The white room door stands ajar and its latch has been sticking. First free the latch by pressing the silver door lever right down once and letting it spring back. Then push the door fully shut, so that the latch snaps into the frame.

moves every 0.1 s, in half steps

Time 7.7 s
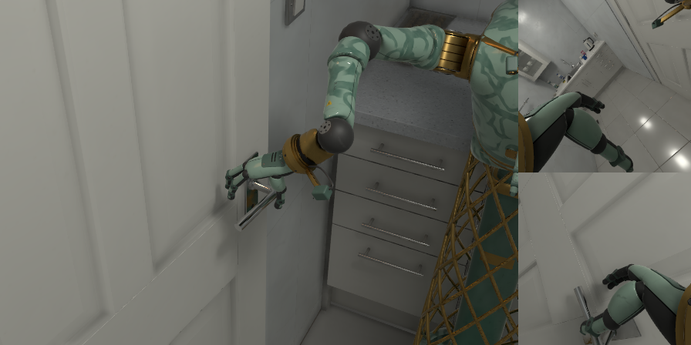C537 R496693491484597520403481514069t513499604i518580605m503581605e543639532 L600663468500600500545500589080t513510603i518411604m503411605e667613483

R460500529
R463500526499502501500
R468498523
R471498520
R475498518500500500500
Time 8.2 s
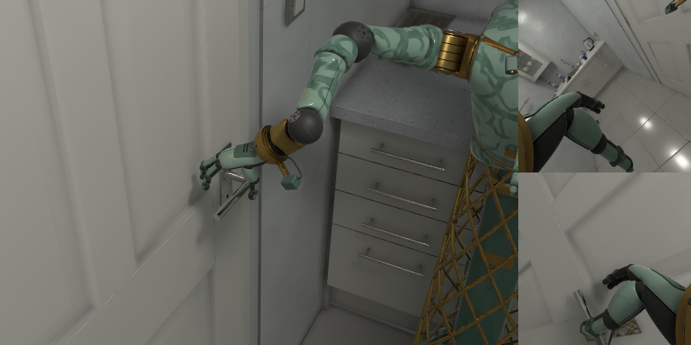C537 R486693497484597520403481515069t513499604i518580605m503580605e541641535 L600663469500600500545500589080t513510603i518411604m503411605e667613483

R478498518
R480498516 L504500501
R481500515
R480502516
R474504520m500508500
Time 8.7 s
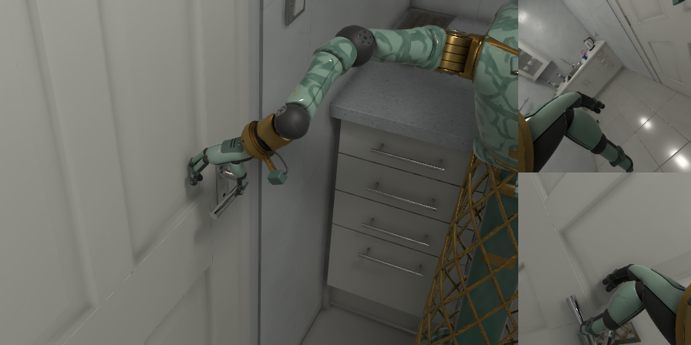C537 R481692499484597520403480515065t513499604i518580605m504572606e540643535 L602663468500600500545500589080t513510603i518411604m503411605e667613483

R470506524m499511499
R469506525m499513499
Rm499514498
R486504515m498515498
Rm498517498
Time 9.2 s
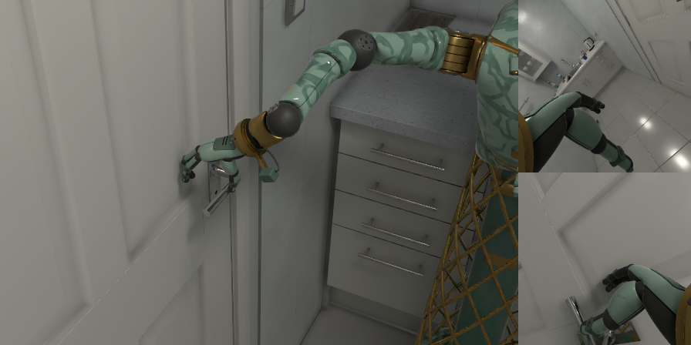C537 R477692501483596520403480514065t513499604i518580605m504572606e539645535 L601663468500600500545500589080t513510603i518411604m503411605e665613484

Rm498519497
R492504512t500498500i500502500m498522497
R516500501t500491499i500507500m497531494
R542494487t500491499m497533493e507482495
R564486472i500506499m497529492
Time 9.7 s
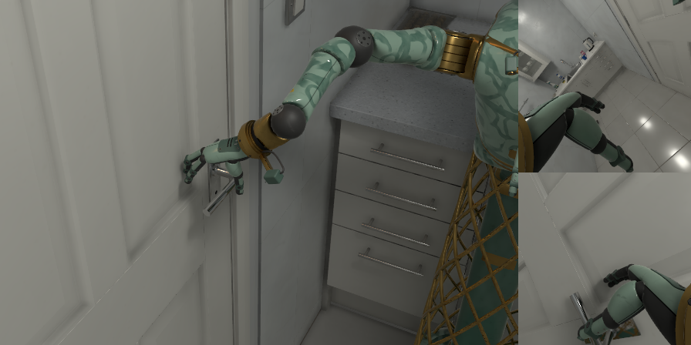C537 R481693500484597520403481515081t513492604i518586605m503592604e539643536 L599663469500600500545500589080t513510603i518411604m503411605e665613484

R582480464m498518493
R597480456m501496502
R597480456m502485506
R580486462m502483506
R557492476
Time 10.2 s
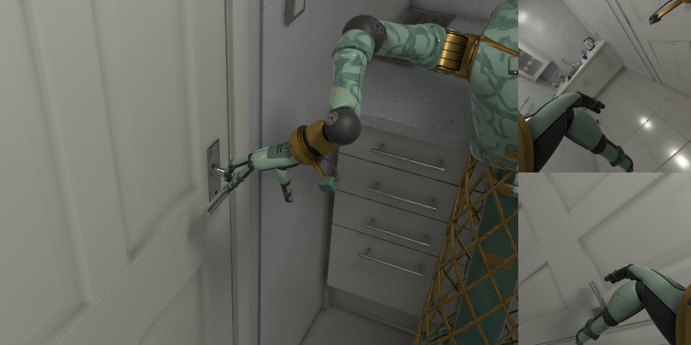C537 R502688489483597520403480515081t513489603i518589604m503595604e545636531 L601663468500600500545500589080t513510603i518411604m503411605e668613483

R525498493
R503500506e498510493 L493500507
hold
hold
R506498503
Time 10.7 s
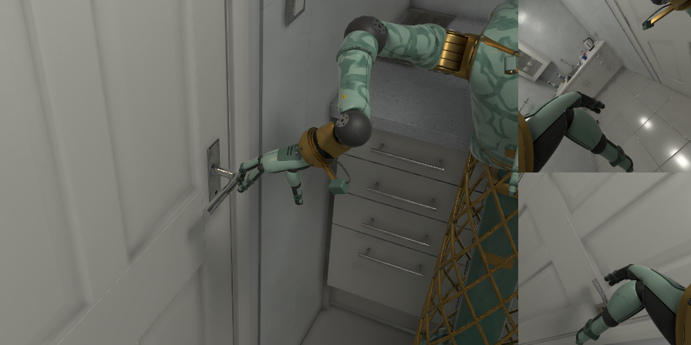C537 R504688488484597520403481515081t513490603i518589604m503590605e546636530 L599663469500600500545500589080t513510603i518411604m503411605e667613483

hold
hold
hold
hold
hold
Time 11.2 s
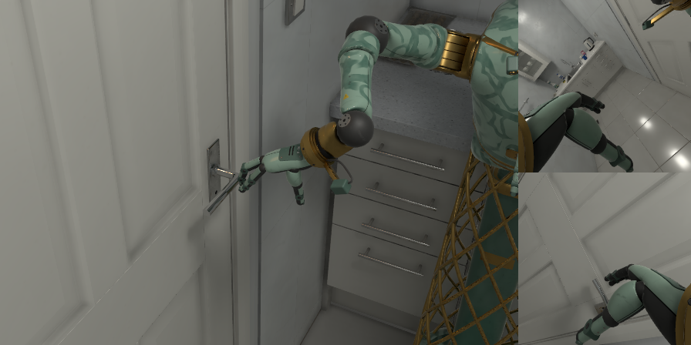C537 R505688487484597520403481515081t513490603i518589604m503590605e546636530 L600663468500600500545500589080t513510603i518411604m503411605e667613483

hold
hold
hold
hold
hold
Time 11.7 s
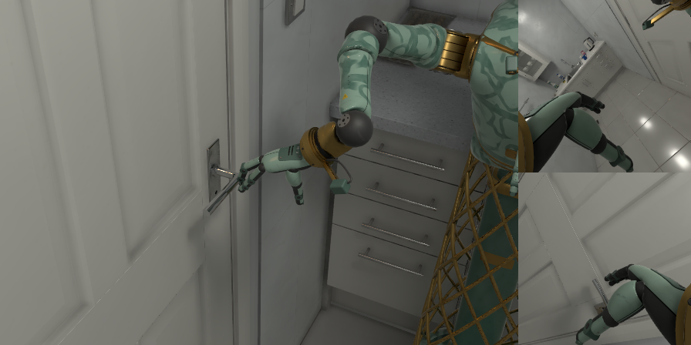C537 R505688487484597520403481515081t513490603i518589604m503590605e546636530 L600663468500600500545500589080t513510603i518411604m503411605e667613483

hold
hold
hold
hold
hold
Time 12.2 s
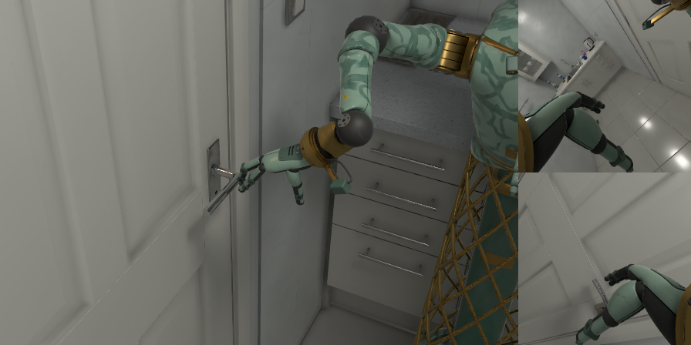C537 R505688487484597520403481515081t513490603i518589604m503590605e546636530 L600663468500600500545500589080t513510603i518411604m503411605e667613483

done
